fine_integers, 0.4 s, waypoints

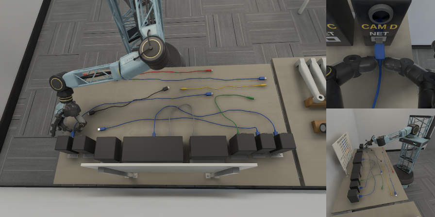R 478 -713 44, 54 -42 -73, -59 -81 2, 9, tips 0 -18 158, 30 94 177, 0 14 161, -30 94 176. Base. Camera 992 -383 976, -36 14 -92, 53 85 -7
47846,-71320,4379,25772,-8271,10129,912,0,-1837,15788,3035,9420,17681,0,1405,16105,-3034,9413,17645,0,0,0

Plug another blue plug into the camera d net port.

48590,-71800,4445,25761,-8271,10133,0,0,-721,15155,3034,9419,17581,0,-272,15114,-3034,9371,17722,-6,-1,3
